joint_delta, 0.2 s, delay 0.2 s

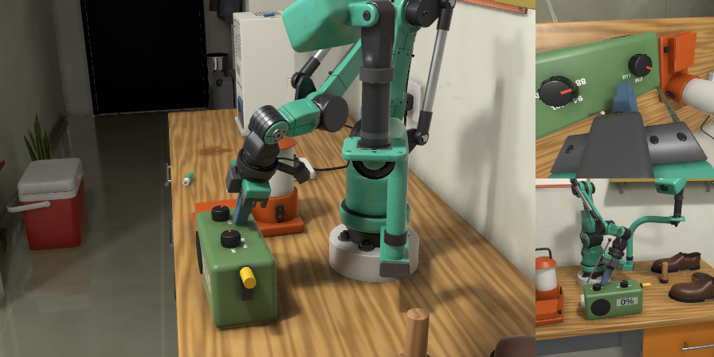R joints -48 -13 129 -28 92 24, 197 97 975, 32 -34 -89, 33 -84 44, 0. Camera -6 994 1366, 17 -93 -34, -99 -17 -3

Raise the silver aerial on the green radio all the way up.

R664433466688403362501
